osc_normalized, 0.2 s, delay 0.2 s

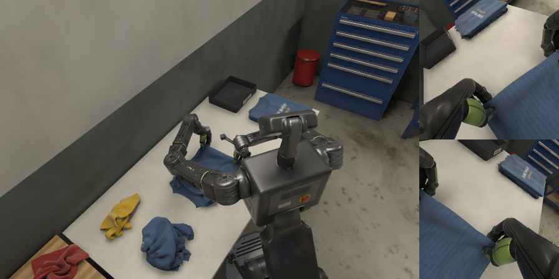R 383 40 73, -9 33 -94, 63 -71 -31, 4, tips 17 40 123, 20 60 125, 5 58 125, -12 56 122, -28 56 109. L 551 159 74, -28 19 -94, -48 82 31, 5, tips 16 -39 123, 21 -59 125, 4 -59 125, -13 -55 122, -28 -56 110. Base. Camera -515 425 1294, 66 -18 -73, -32 -94 -6

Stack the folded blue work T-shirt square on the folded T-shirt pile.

[-0.016, 0.014, 0.096, -0.027, -0.020, 0.013, 1.00, 0.000, 0.000, 0.000, 0.000, 0.000, 0.000, 0.000, 0.000, 0.000, 0.000, 0.000, 0.000, 0.000, 0.000, 0.000, -0.021, 0.030, 0.101, -0.032, -0.022, 0.009, 1.00, 0.000, 0.000, 0.000, 0.000, 0.000, 0.000, 0.000, 0.000, 0.000, 0.000, 0.000, 0.000, 0.000, 0.000, 0.000, 0.000, 0.000, 0.000]
